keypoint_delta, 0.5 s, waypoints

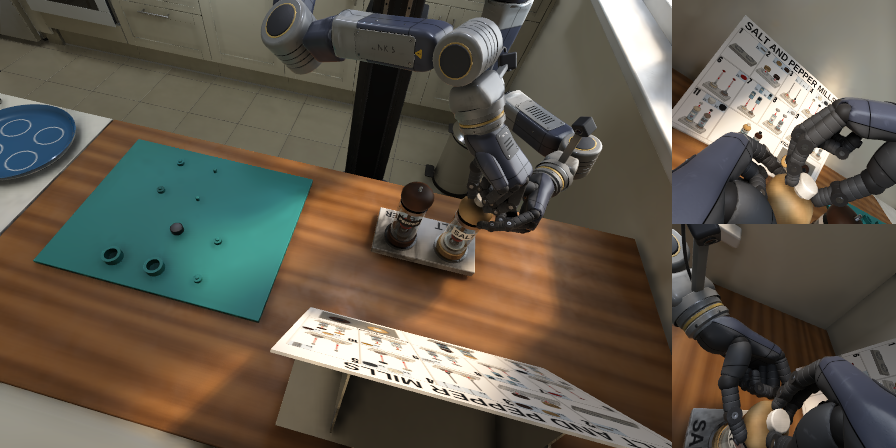R 278 430 367, 0 100 0, 74 0 -67, 18, tips 15 30 124, 23 63 125, 6 62 125, -10 41 59, -22 41 53. L 285 459 367, -98 20 -2, -1 0 100, 33, tips 14 -14 124, 15 -79 125, 6 -45 63, -10 -43 56, -22 -42 51. Base. Camera 1463, 6 82 57, 100 -7 0

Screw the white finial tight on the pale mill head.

R501500499533499497467499503t501507498i500498499m500497499r500501498l500501498 L500500500500501485499501514t500470493i504530493m500500500r500500500l501500500
